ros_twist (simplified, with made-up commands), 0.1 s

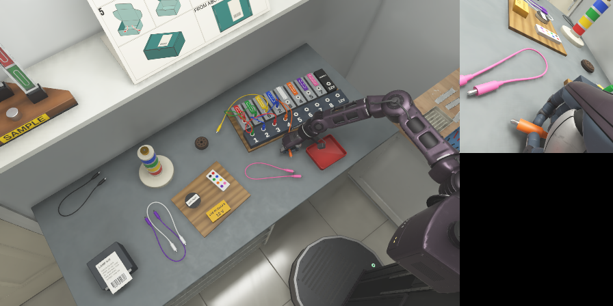R 560 -137 14, -6 5 -100, 66 75 0, 2, tips 14 28 90, 15 47 91, 5 37 54, -8 33 49, -18 33 44. Base. Camera 360 453 1261, 28 -32 -91, -77 -63 -2

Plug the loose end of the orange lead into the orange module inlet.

twist: {linear: {x: 0.000, y: 0.001, z: 0.006}, angular: {x: 0.00, y: 0.00, z: 0.00}}
gripper: {position: 0.000}
thumb: {thumb_x: 0.001, thumb_y: 0.018, thumb_z: -0.006}
index: {index_x: 0.005, index_y: -0.023, index_z: -0.016}
middle: {middle_x: 0.000, middle_y: 0.000, middle_z: 0.000}
ring: {ring_x: 0.000, ring_y: 0.000, ring_z: 0.000}
little: {little_x: 0.000, little_y: 0.000, little_z: 0.000}
cmd_vel: {linear: {x: 0.000, y: 0.000}, angular: {z: 0.00}}
